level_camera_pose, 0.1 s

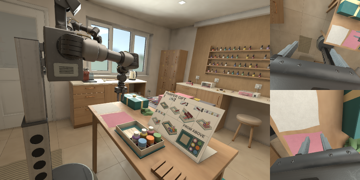R -110 351 1079, -1 100 0, 80 0 60, 37. L -419 -1 1384, 0 100 0, 59 0 -81, 110. Base. Camera 466, 2 22 97, 100 -8 0
R473588520499600500580500560037 L395500596500600500559500419110 B500500500

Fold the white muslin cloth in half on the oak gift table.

R469588526500600500581500558037
